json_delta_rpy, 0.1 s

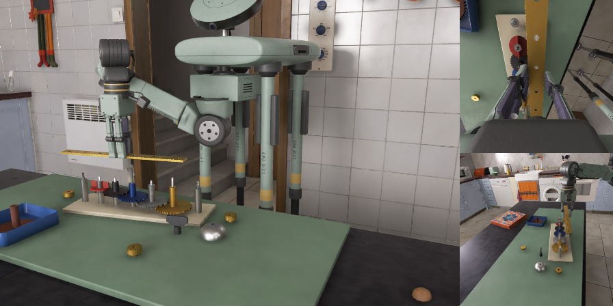R 607 -8 161, 0 0 -100, -94 -35 1, 29. Base. Camera 1258 811 395, -79 -57 -24, -58 81 0

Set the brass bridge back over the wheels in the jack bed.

{"arm": {"position": {"x": 4.7, "y": 21.5, "z": 1.3}, "grip": 0.01}}
